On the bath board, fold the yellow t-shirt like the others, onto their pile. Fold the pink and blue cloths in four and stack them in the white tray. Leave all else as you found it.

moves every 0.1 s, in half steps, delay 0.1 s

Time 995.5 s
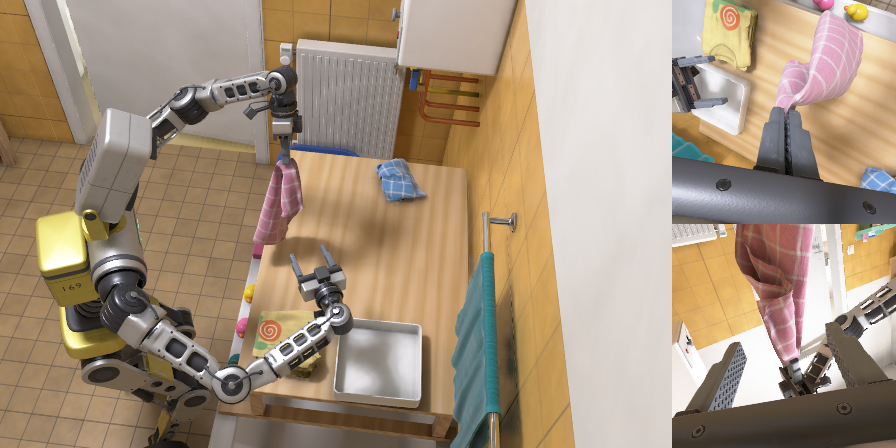C551 R494853506458504591409500458072e454863423 L478819552506593465507535593002e415803590

R503504490502478502500 L484502469509514488500
R498504498502478502500 L484502469513516487500
R496504504502480500500 L484502469513516487500
R496504506500480500500 L484502467513518487500e488486501
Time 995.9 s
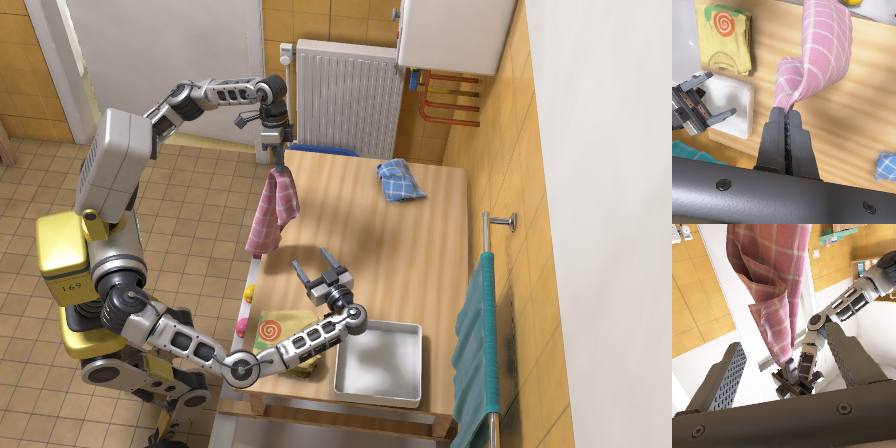C551 R494854505443502582418500443072e459861432 L474820544512595472522525594002e413801592

R494504506500480502500 L482502467513518485500
R491504510500480502500 L482502465511516485500
R489504513502482500500 L482502463511516487500
R485504517502482500500 L480502463513518487500
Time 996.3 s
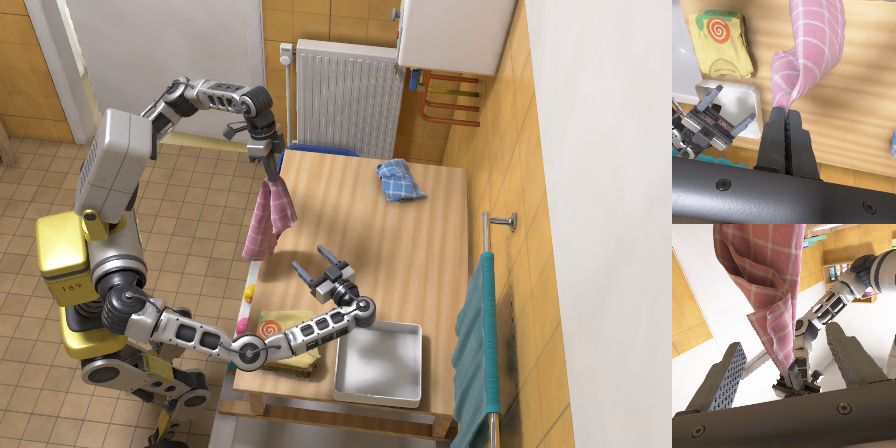C551 R492854507433501574426500433072e462858441 L471820538519596478534515593002e411799592

R481506523502480500500 L480502459513518485500
R478506527500480502500 L480502461511516487500
R480504527500484502500e504486534 L484502469509512488500
R485502521500490500500e505484518 L487502477506510492500
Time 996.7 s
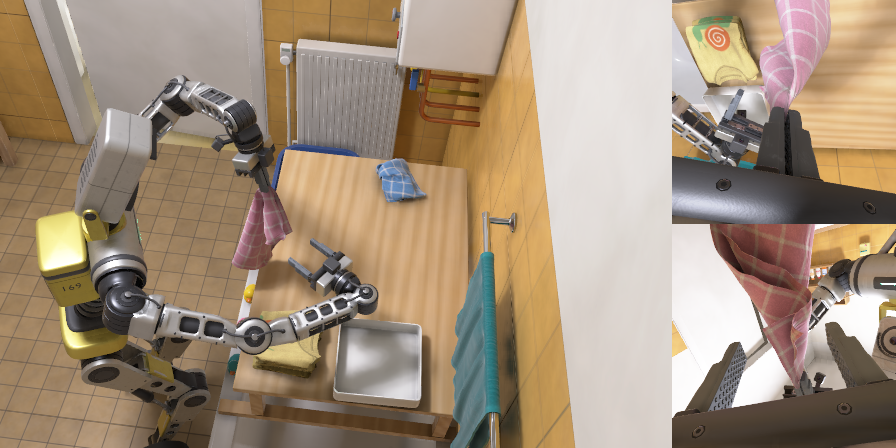C551 R488856513423500563437500423072e463856450 L466821530527595484546502589002e410797590

L493500488504506496500
R498500504 L498500496
R500500500500500500500
hold
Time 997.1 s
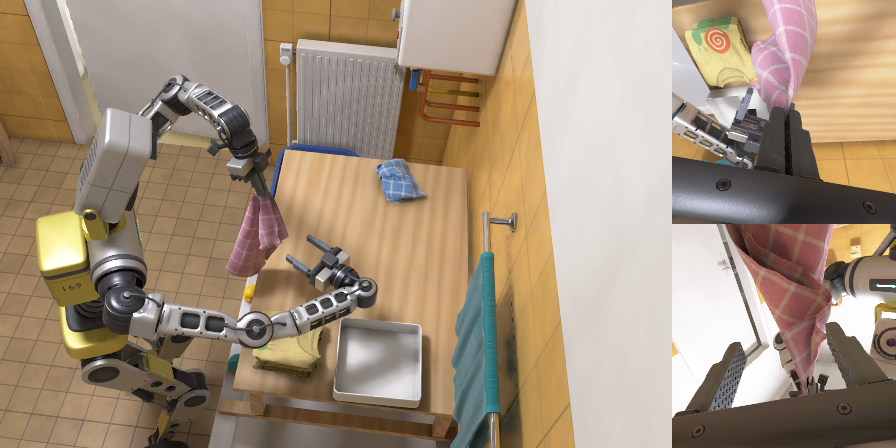C551 R487856514422500563437500422072e464855451 L466821528527595485548500588002e410796590

hold
hold
hold
hold
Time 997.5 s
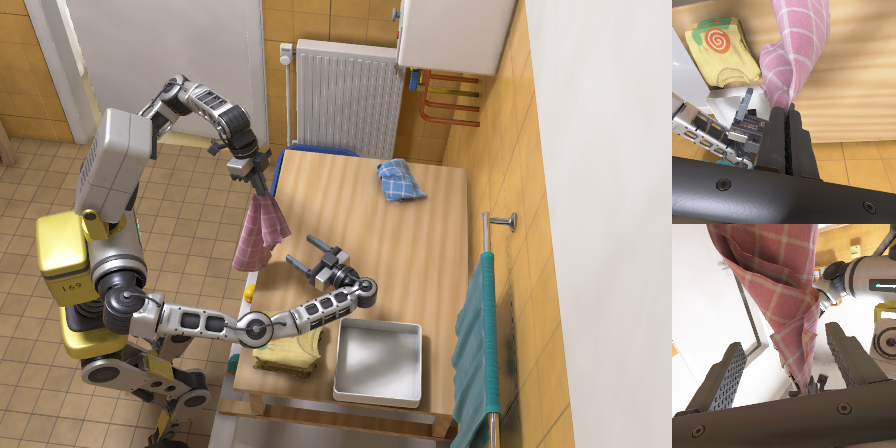C551 R487856514422500562438500422072e464855451 L466821528527595485548500588002e410796590

hold
hold
hold
hold
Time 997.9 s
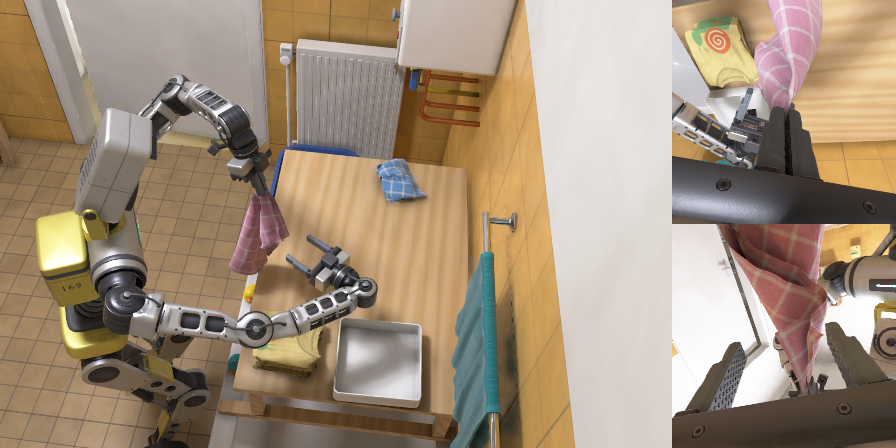C551 R487856514422500562438500422072e464855451 L466821528527595485548500588002e410796590

hold
hold
hold
hold
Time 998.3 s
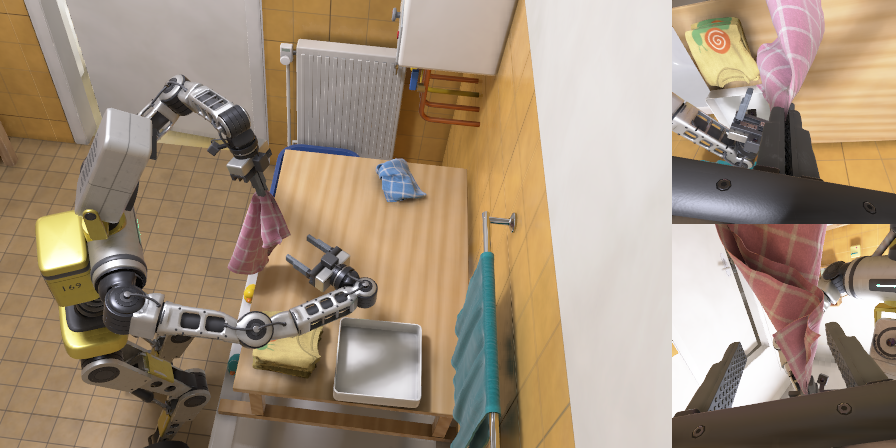C551 R487856514422500562438500422072e464855451 L466821528527595485548500588002e410796590

hold
hold
hold
hold
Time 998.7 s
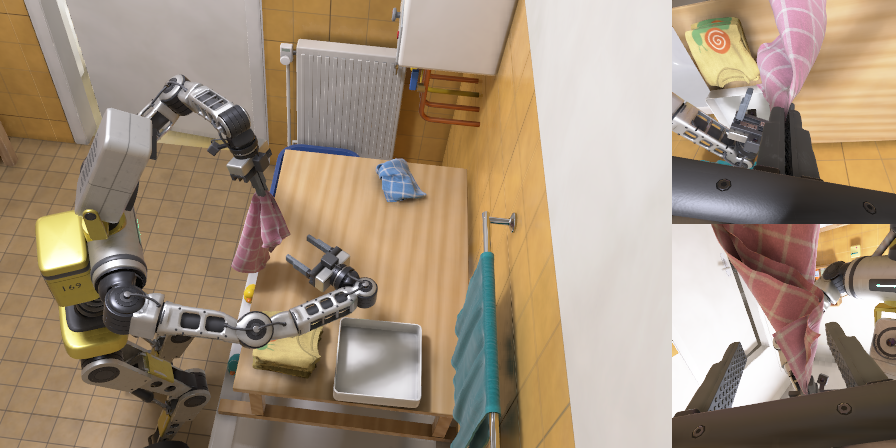C551 R487856514422500563437500422072e464855451 L466821528527595485548500588002e410796590

hold
hold
hold
hold
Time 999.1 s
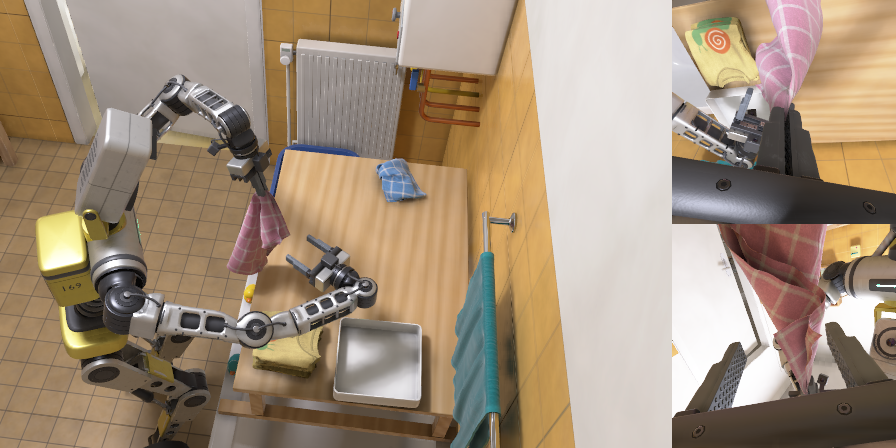C551 R487856514422500563437500422072e464855451 L466821528527595485548500588002e410796590

hold
hold
hold
hold
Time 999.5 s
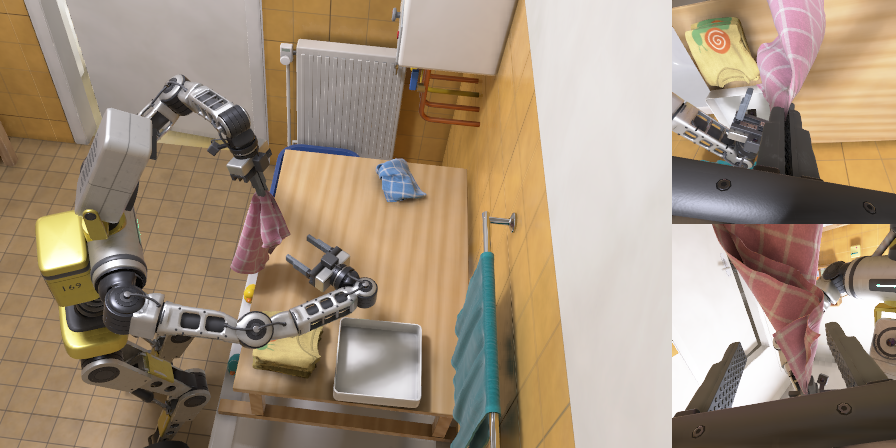C551 R487856514422500563437500422072e464855451 L466821528527595485548500588002e410796590

hold
hold
hold
hold
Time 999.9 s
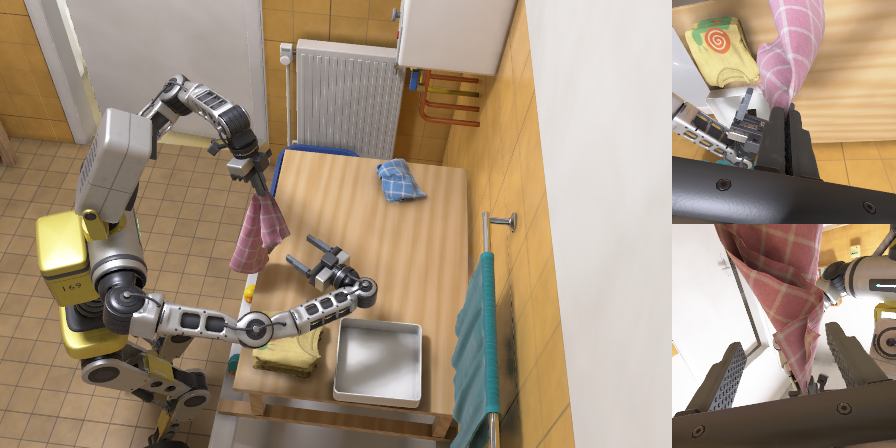C551 R487856514422500562438500422072e464855451 L466821528527595485548500588002e410796590

hold
hold
hold
hold
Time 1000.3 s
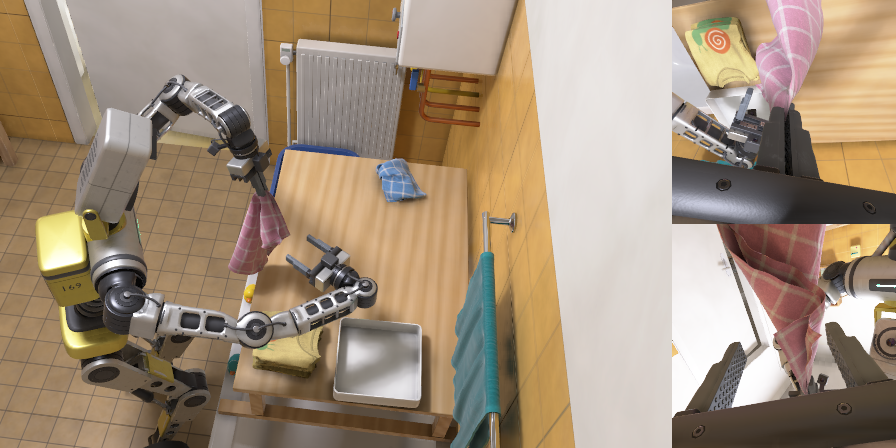C551 R487856514422500562438500422072e464855451 L466821528527595485548500588002e410796590

hold
hold
hold
hold
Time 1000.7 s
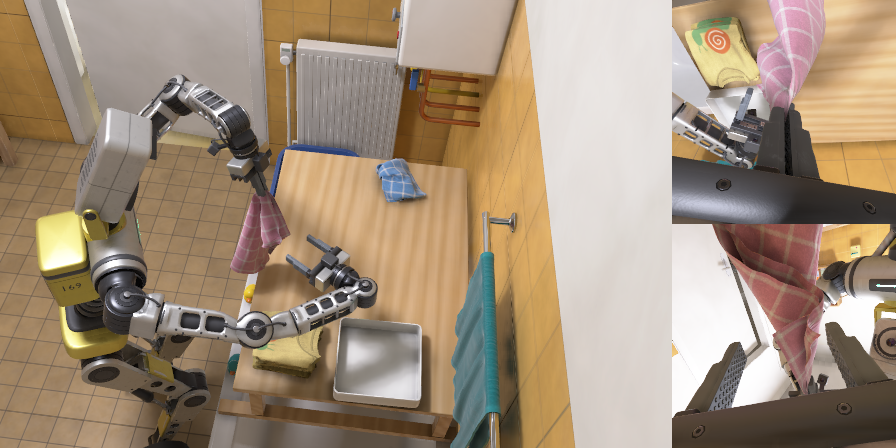C551 R487856514422500562438500422072e464855451 L466821528527595485548500588002e410796590

hold
hold
hold
hold
hold
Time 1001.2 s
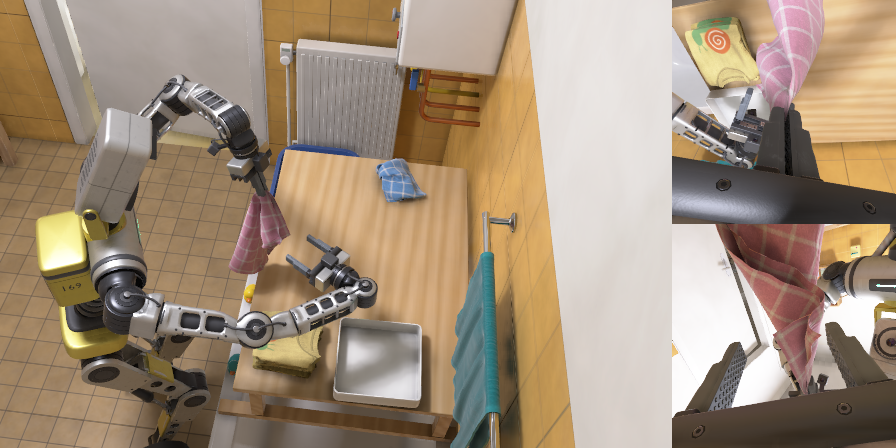C551 R487856514422500562438500422072e464855451 L466821528527595485548500588002e410796590

hold
R498488498498500498500
R494476496496500496500
R488464495496500494500
R482460497494500492500
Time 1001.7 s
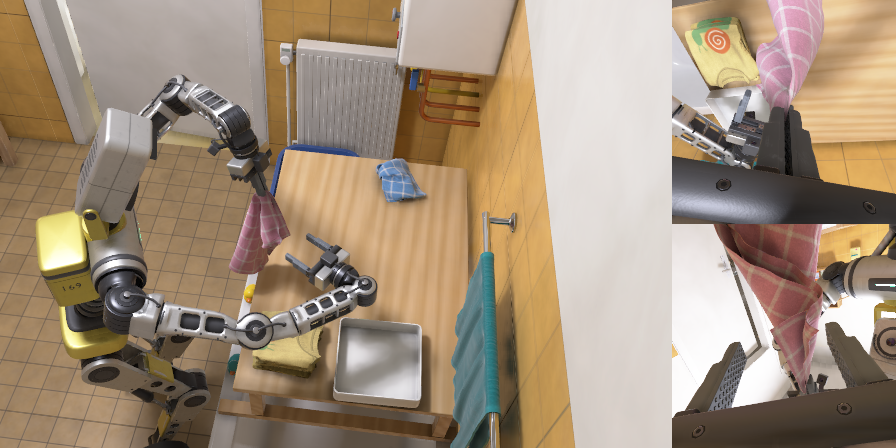C551 R486852513422503562438500422072e464854448 L466821528527595485548500588002e410796590

R480464499493500490500
R478474501492500492500
R474486506494498494500
R471496512
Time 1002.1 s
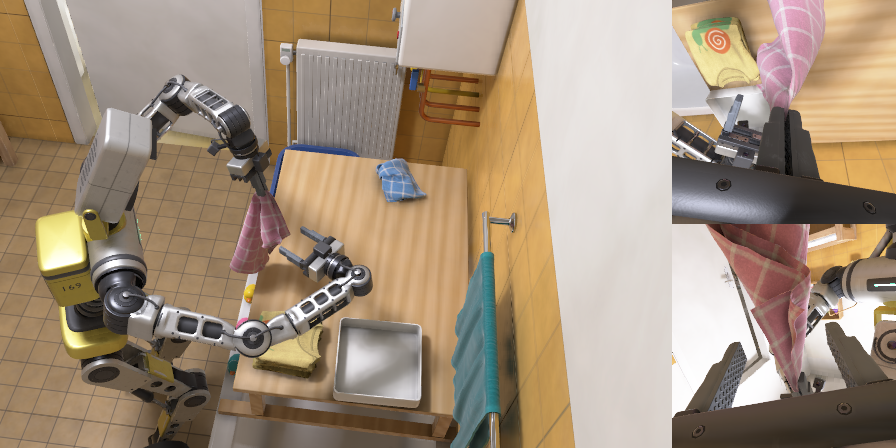C551 R482846513422511562438500422072e463851442 L466821528527595485548500588002e410796590

R469502520
R466506526
R470506526
R479506521
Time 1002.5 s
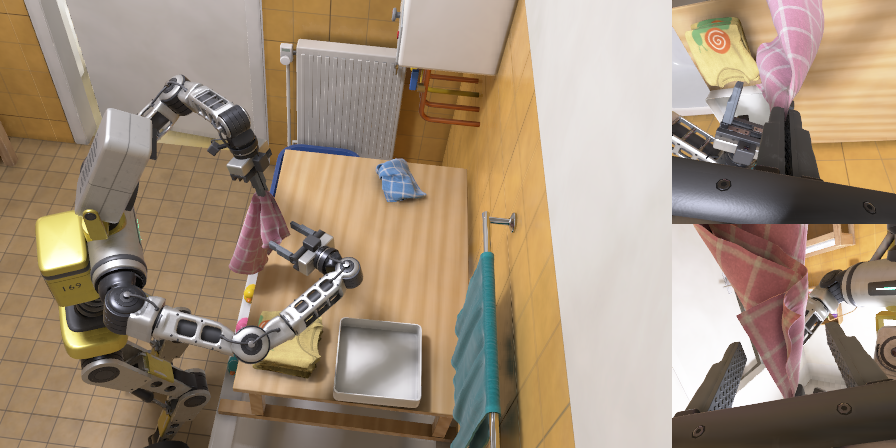C551 R475846518422512561438500421072e463854440 L466821528527595485548500588002e410796590

R489504511
R496502504
hold
hold
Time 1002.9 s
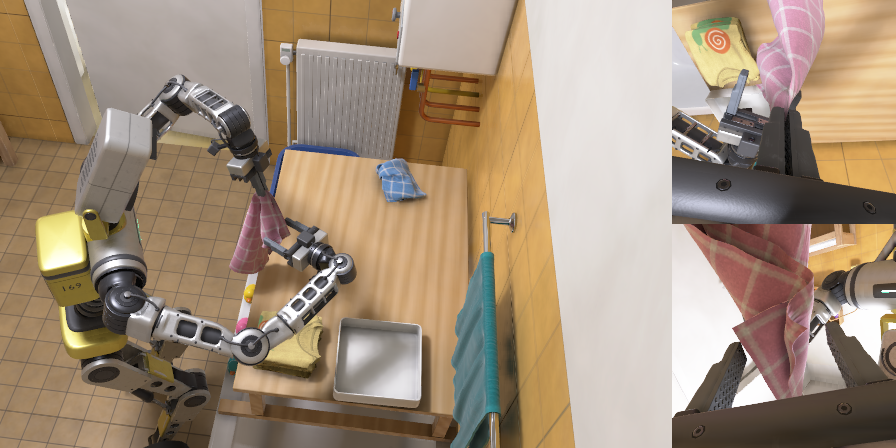C551 R473847520422512561438500421072e462855440 L466821528527595485548500588002e410796590

R500500500500502500460
R500500500500500500460
R500500500500500500460
R500500500500500500490
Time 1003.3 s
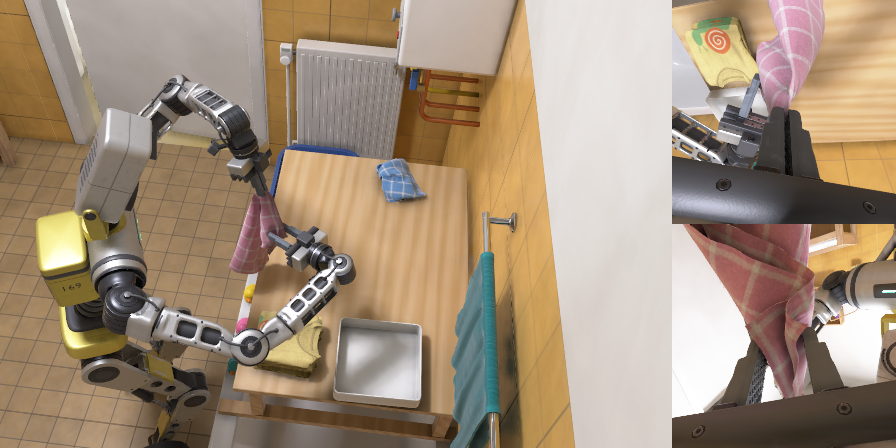C551 R473847520422512562438500422021e462855440 L466821528527595485548500588002e410796590

R500500500500500500490
R500500500500500500490
R500500500500500500495
R500500500500500500494
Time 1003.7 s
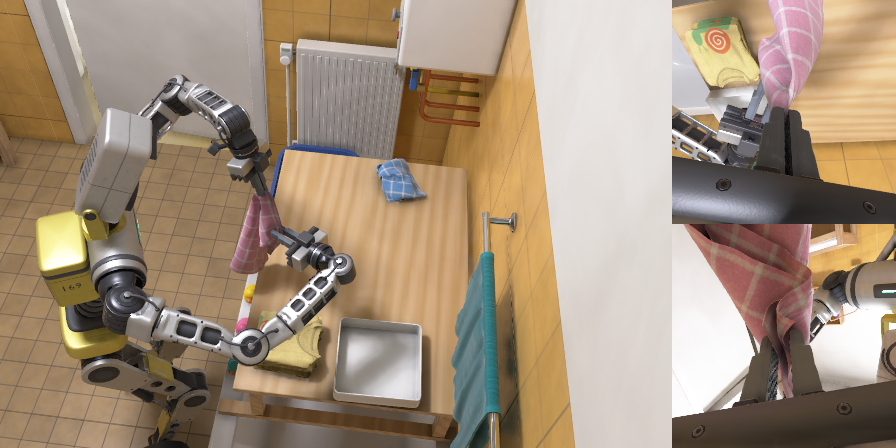C551 R473847520422512562438500422011e462855440 L466821528527595485548500588002e410796590

R500500500500500500495
hold
R500500500500500500495
hold
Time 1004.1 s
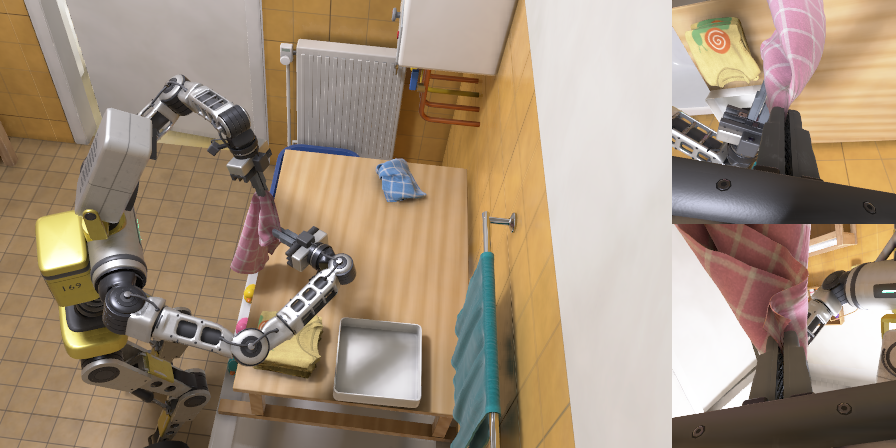C551 R473847520422512562438500422002e462855440 L466821528527595485548500588002e410796590

hold
hold
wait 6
R506492506498502498500 L506494506
R513484515496506496500 L511488515
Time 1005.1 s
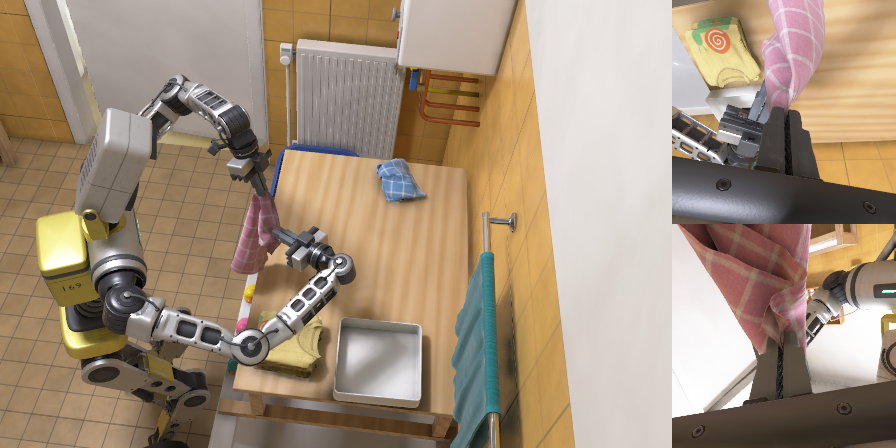C551 R473846521423512562437500422002e463854440 L466820529527595485548500588002e410796590

R519476523494510494500 L519480523
R524470529494512494500 L524476529
R526466534492512492500 L526474532
R526468534492512492500 L526474532
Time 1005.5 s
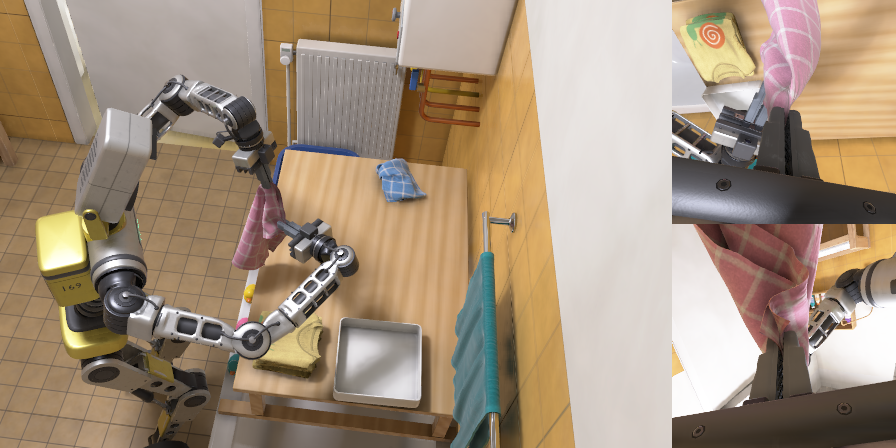C551 R477841525427518566432500426002e464848444 L470816534527595485548500588002e410796589

R521474525494510494500 L521478525
R515480517496508496500 L515484519
R508490508
R504496504 L504498502
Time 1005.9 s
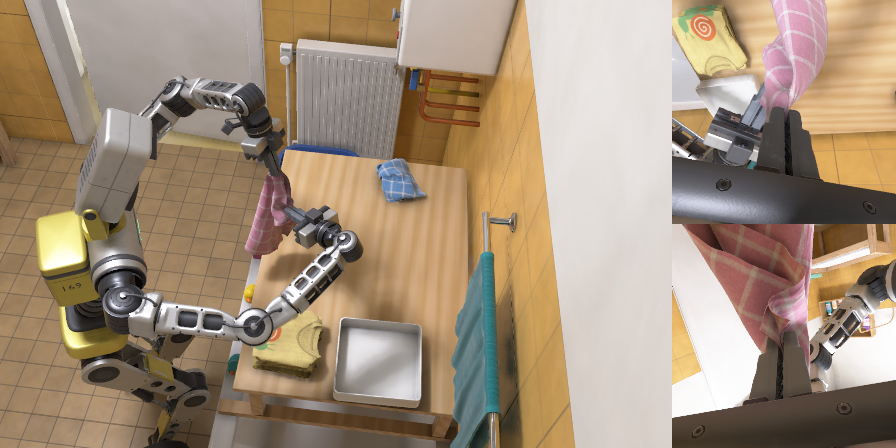C551 R481836530433524570428500431002e465843448 L474812539527595485548501588002e411795587

R500500500500502500500
R500500500 L500500500
hold
hold
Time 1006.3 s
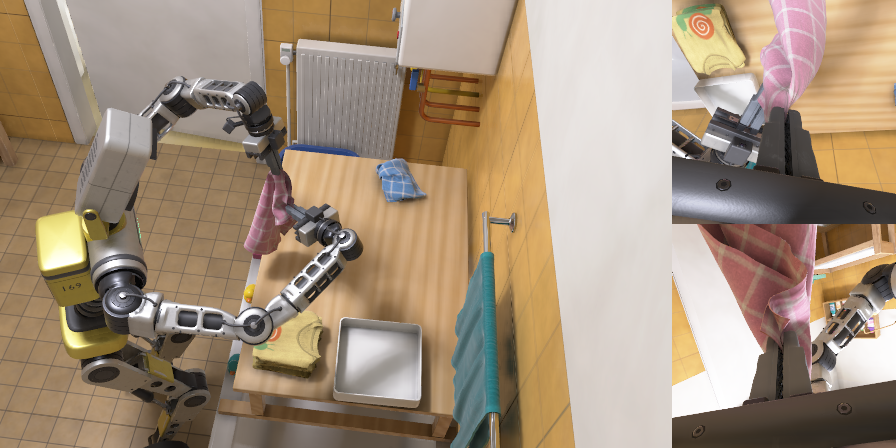C551 R482836530433524571427500431002e465844447 L474812539527595485548500588002e411795587

hold
hold
L500500502500498500540
R502494496496502498500 L501500510498494504540
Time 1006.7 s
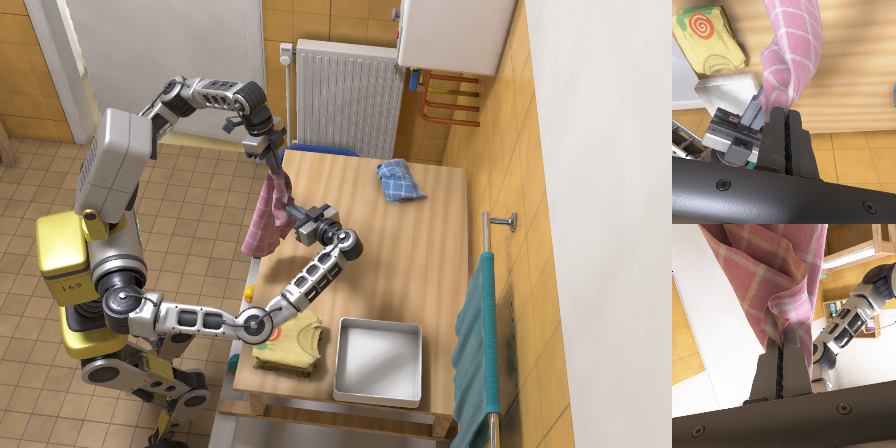C551 R482836530433524571427500431002e465844447 L474812539527595485548500588005e411795587

R504486494492504494500 L501500520493490510530
R507476490489508489500 L500502534487486515500
R509470490485510487500 L499502544485480519500
R509470488483510485500 L501502546483478521500
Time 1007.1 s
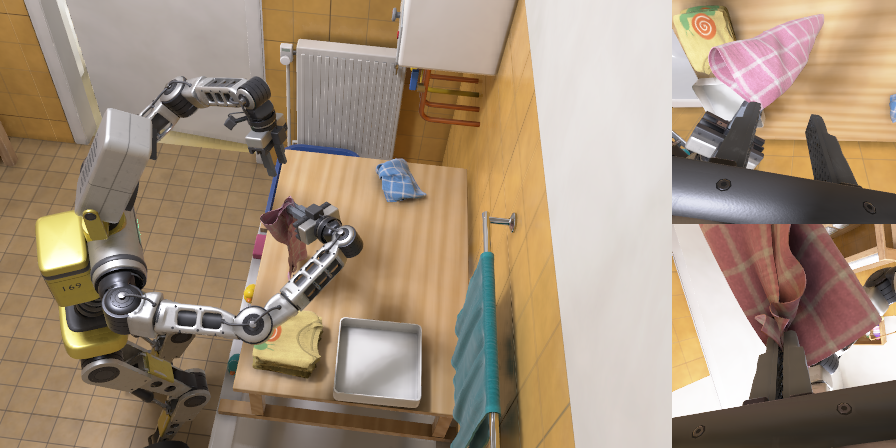C551 R483832529438532571424500435002e465838445 L475812544521596481540510591043e411797589

R509472488481510485500 L501502544483478521500
R509474490483510487500 L502504540485478521500
R508478492483510487500 L500504536485478521500
R508484494483510485500 L502504532485478521500
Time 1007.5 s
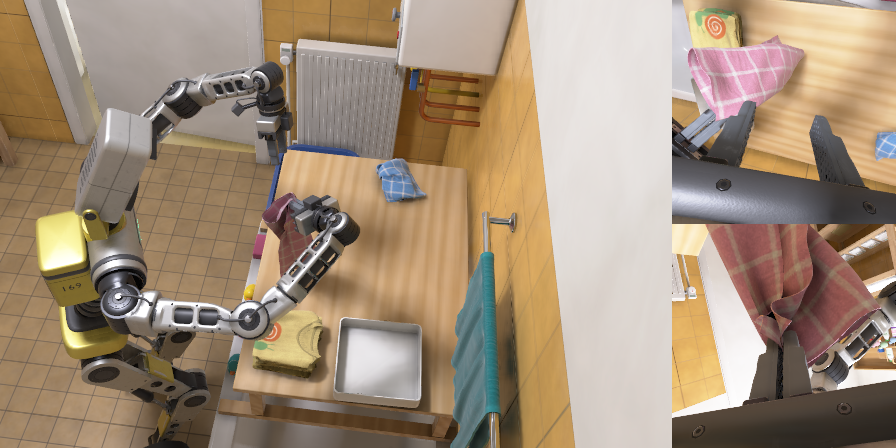C551 R485826527448550570419499441002e465830444 L475813554508595470519528594050e412799589

R508488496483510485500 L502504528483478521500
R508492498485510487500 L503508524483478521500
R508494500485510489500 L503510522485478521500
R508494500485510489500 L503512520485478521500e506504492
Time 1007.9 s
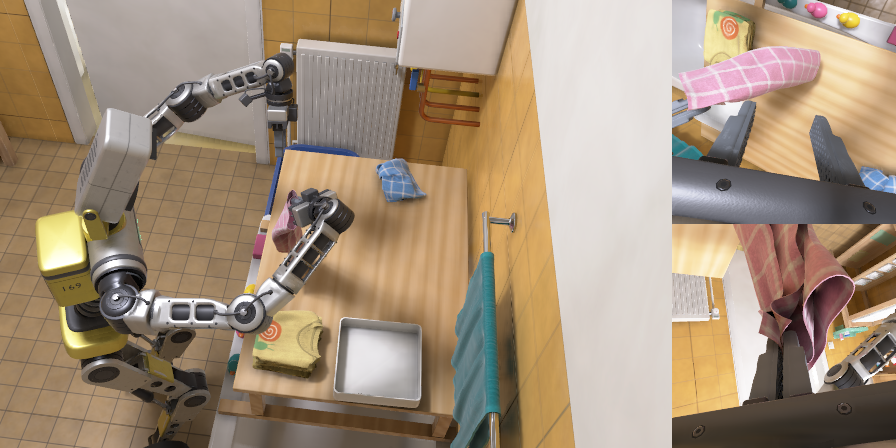C551 R486824526458561567416501446002e464823445 L475814559500592461501539592050e415801588

R508494500487510489500 L503516520485478521500e502500494
R506496500487510487500 L503516522485478519500e502504498
R506496500485510487500 L503520520483478521500e504508502
R506496500485510487500 L503524518483478521500e504512506
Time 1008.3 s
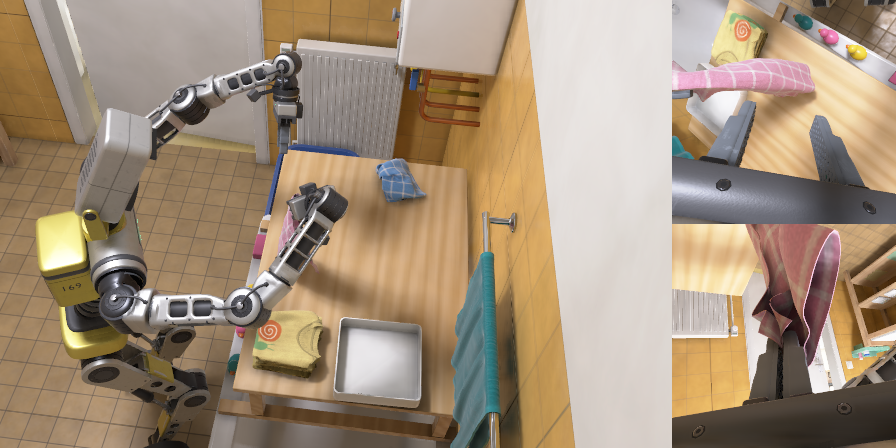C551 R488823526470573562412503453002e462818445 L476818564492585448477549584050e415802587

R508498500487510489500 L503526518483478521500e505518510
R506498502487510489500 L503526516485478521500e505524514
R506496502485510489500 L503526514485478521500e503526520
R504496502485510487500 L501528512483480521500e501526524
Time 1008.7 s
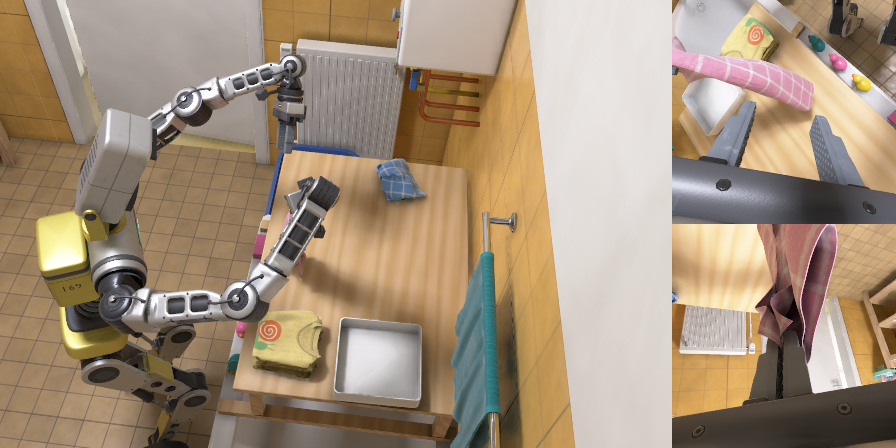C551 R489822526480581555409505459002e461814447 L477823567489577437455553572050e416807590

R506498500487510487500 L503528512483478521500
R506498500487510489500 L504528508485478521500
R506498502487508489500 L504526506483478521500
R504500502485508489500 L502524504483478521500
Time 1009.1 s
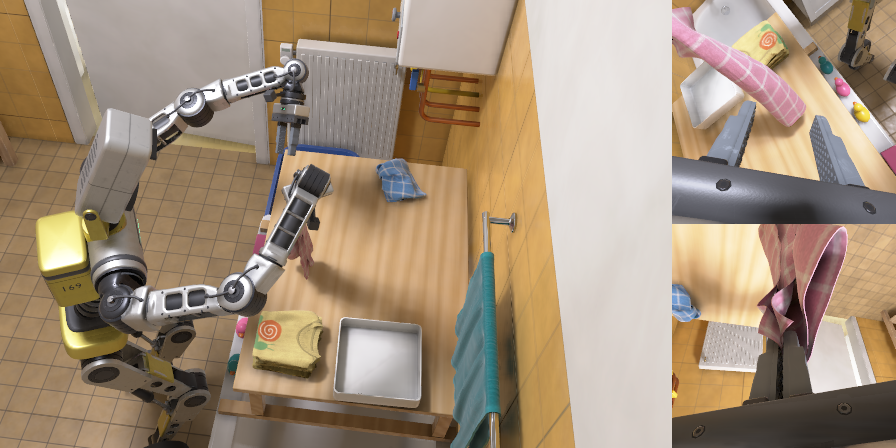C551 R490822526490587548407509465002e460810449 L477829569488568428439552559050e416812597

R504500502485510487500 L502522504483478521500
R502500500487510487500 L504520500485478521500
R502498500489508487500 L504520500485478521500
R502500500489506489500 L504520498483478519500
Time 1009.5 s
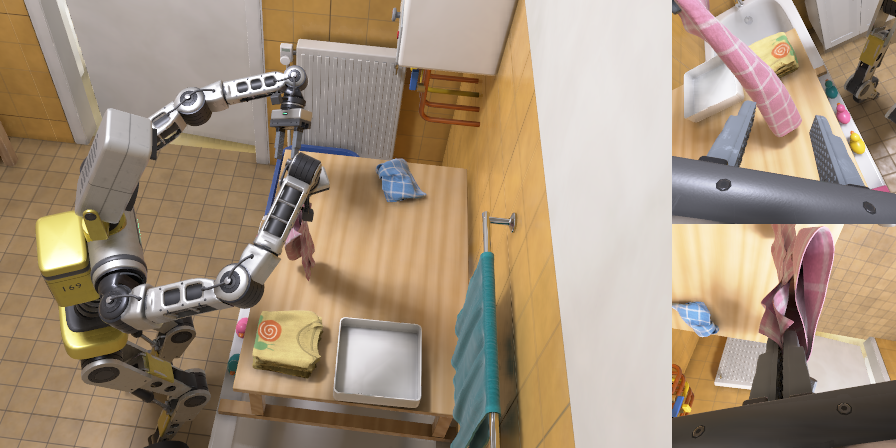C551 R491822527502592538406514470002e458806451 L478834570492556417420546539050e413817603

R502500502489506489500 L504520498483478519500
R502500502489506487500 L506518496483478521500
R502500502489506487500 L506518496483478521500
R502500500489506487500 L508520494485478521500
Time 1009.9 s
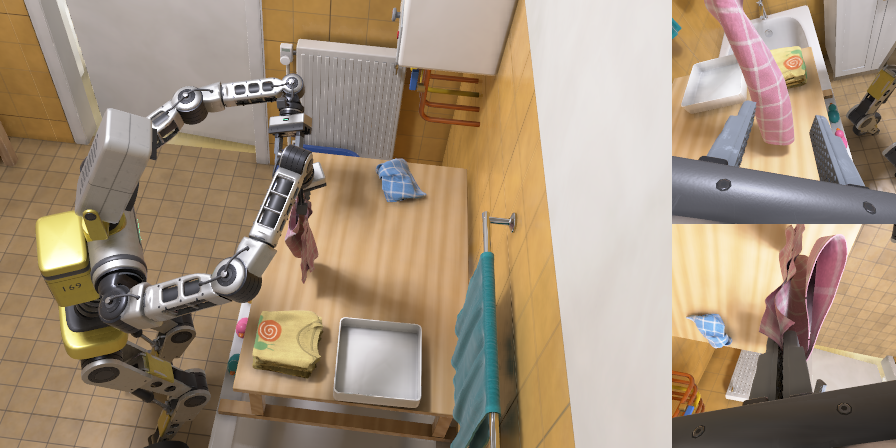C551 R492822527510594531406519472002e457803453 L479837569497545411410538522050e409822610

R502500502489506489500 L508520494485478521500
R502500502489506489500 L508518492483478521500
R502498502489508487500 L508518492483478521500
R502500500489508487500 L508518492483478521500
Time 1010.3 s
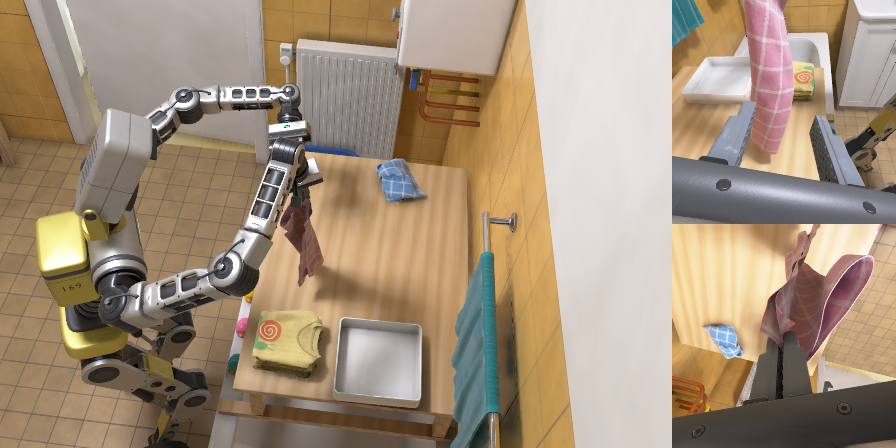C551 R492822528521596521407526475002e455800456 L481842567507533406403523500050e405827615

R500500500489506487500 L509518488485478521500
R500500502489506487500 L511518487485478521500
R500500502489506489500 L509518487485478519500e481508517
R500500502490506491500 L507516490487482515500
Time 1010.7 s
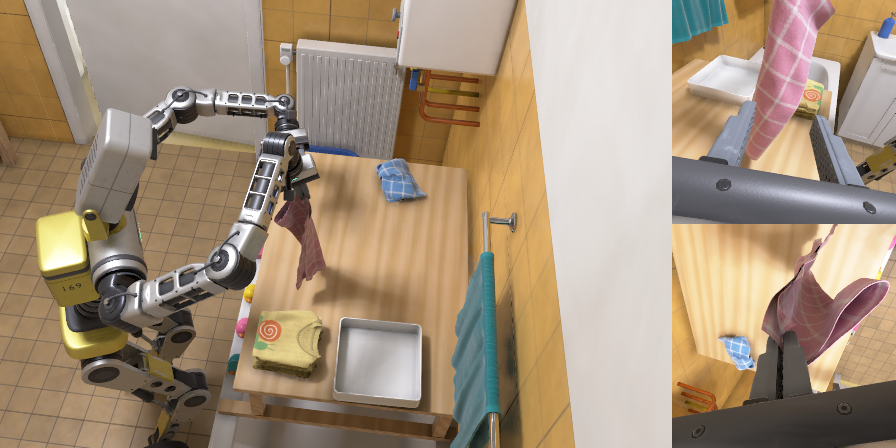C551 R492822528529595513408531477002e454798459 L483845565517525405401508485050e401830619

R502500500494504494500 L506510492489488511500
R500500500496502496500
R500500500 L500500496498498502500
hold
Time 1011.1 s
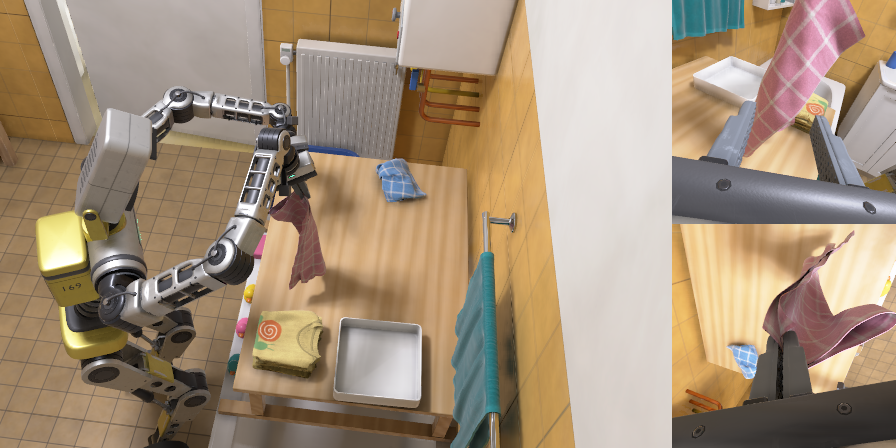C551 R492822528533594508409534478002e453797460 L484847564522521405403500477050e400831620

L500500500
hold
hold
hold
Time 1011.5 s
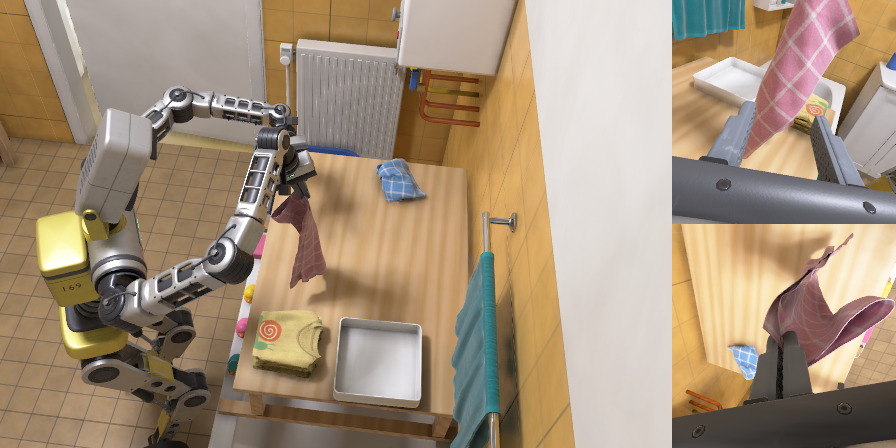C551 R492822528533594508409534478002e453797460 L484847564523520405403500477050e400831620

hold
hold
hold
hold
